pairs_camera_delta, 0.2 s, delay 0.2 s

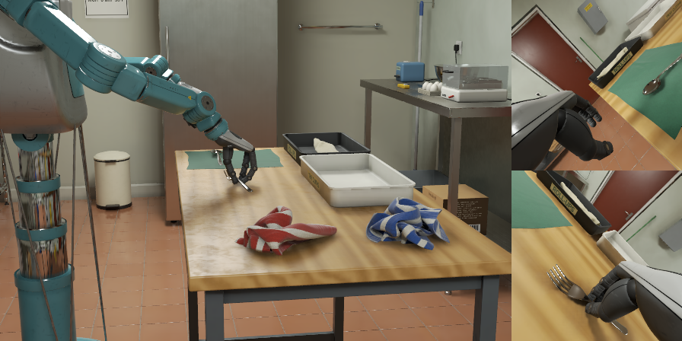R -43 21 1918, 2 98 21, 97 -8 25, 2, tips 15 36 124, 21 51 125, 4 55 125. L -194 -169 2439, 18 96 21, -98 18 5, 40, tips 15 -19 125, 21 -74 125, 4 -74 125. Base. Camera 437, -1 -98 -21

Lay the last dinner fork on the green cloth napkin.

R: position x=+0 y=-2 z=-1 rotation rx=-0.1 ry=+0.1 rz=+0.0 grip=-2 thumb thumb_x=+2 thumb_y=+14 thumb_z=-5 index index_x=-1 index_y=-8 index_z=-3 middle middle_x=+0 middle_y=-3 middle_z=-1 | L: position x=+0 y=+0 z=+0 thumb thumb_x=+0 thumb_y=+0 thumb_z=+0 index index_x=+0 index_y=+0 index_z=+0 middle middle_x=+0 middle_y=+1 middle_z=+0
